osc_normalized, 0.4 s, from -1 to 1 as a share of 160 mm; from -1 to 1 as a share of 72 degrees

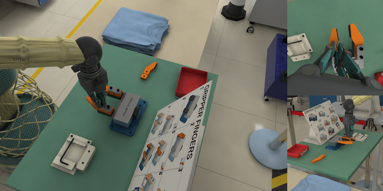R 738 -17 102, 1 -1 -100, 47 88 -1, 8. Camera 1060 -401 787, -21 55 -81, 92 38 2

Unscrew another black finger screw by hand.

[0.001, -0.074, 0.002, 0.005, 0.006, 0.653, 1.00]
